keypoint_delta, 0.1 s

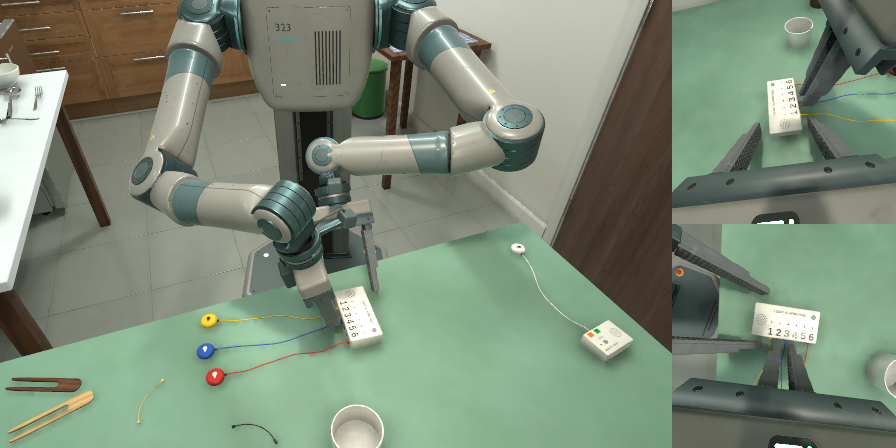R -10 628 515, 25 97 7, 26 0 -97, 13. L 26 631 582, 17 76 -62, -96 0 -26, 86. Camera 1424, 0 63 78, 100 0 0

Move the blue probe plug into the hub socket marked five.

R502506501501500500501500500 L501509497499500500499500500
